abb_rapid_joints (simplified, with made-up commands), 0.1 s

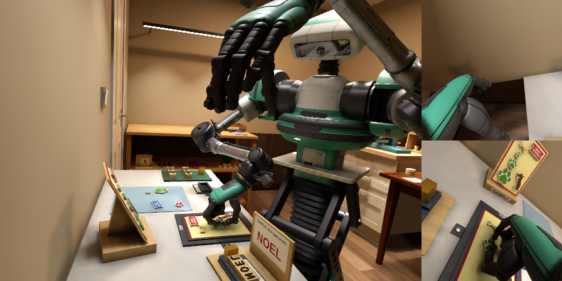R joints 47 34 -80 118 14 -106 108, 382 -91 17, 0 -1 -100, 82 -57 0, 13, tips 18 27 107, 18 65 109, 6 45 63, -10 42 56, -22 42 51. L joints 85 23 -45 73 45 -96 31, 632 150 379, 0 -1 -100, -100 0 0, 96, tips 15 12 123, 21 -106 124, 4 -106 125, -13 -107 122, -28 -104 102. Torso joints 330. Base. Camera 897 356 382, -70 -70 -17, -71 70 8
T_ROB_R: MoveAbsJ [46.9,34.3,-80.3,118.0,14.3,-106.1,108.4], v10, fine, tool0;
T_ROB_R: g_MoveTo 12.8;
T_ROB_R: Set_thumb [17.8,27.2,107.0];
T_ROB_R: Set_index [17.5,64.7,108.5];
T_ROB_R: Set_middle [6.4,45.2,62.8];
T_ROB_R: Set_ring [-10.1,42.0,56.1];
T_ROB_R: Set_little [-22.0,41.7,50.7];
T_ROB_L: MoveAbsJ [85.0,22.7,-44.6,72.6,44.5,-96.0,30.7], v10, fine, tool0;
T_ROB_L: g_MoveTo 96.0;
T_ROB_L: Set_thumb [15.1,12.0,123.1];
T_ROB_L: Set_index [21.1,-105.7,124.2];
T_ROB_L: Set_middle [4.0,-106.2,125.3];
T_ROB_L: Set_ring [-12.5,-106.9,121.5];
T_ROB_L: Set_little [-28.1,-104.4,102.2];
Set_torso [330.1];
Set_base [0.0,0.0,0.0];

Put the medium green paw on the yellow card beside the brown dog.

T_ROB_R: MoveAbsJ [46.3,34.1,-80.4,117.0,14.1,-105.3,108.7], v60, fine, tool0;
T_ROB_R: g_MoveTo 0.0;
T_ROB_R: Set_thumb [17.5,32.3,104.4];
T_ROB_R: Set_index [18.8,57.3,105.6];
T_ROB_R: Set_middle [6.5,44.5,62.5];
T_ROB_R: Set_ring [-10.5,41.5,56.8];
T_ROB_R: Set_little [-21.5,41.3,50.9];
Set_base [0.0,0.1,0.0];
